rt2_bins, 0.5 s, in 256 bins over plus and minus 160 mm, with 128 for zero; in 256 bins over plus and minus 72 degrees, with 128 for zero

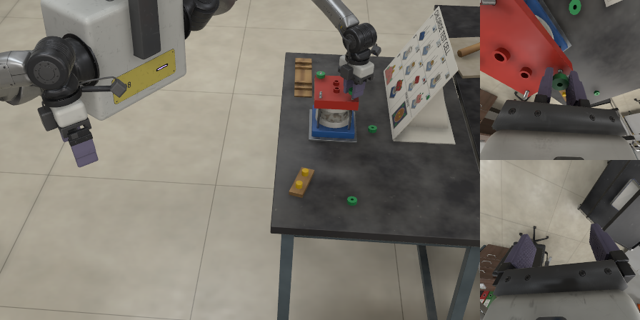R 334 -382 1310, 13 6 -99, 92 -37 10, 94. L 341 584 978, 0 0 -100, 98 -21 0, 25. Base. Camera 1253 -976 2088, -52 60 -61, 75 66 0

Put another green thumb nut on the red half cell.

0 128 128 128 128 128 128 0 128 128 122 128 128 128 209 128 128 128
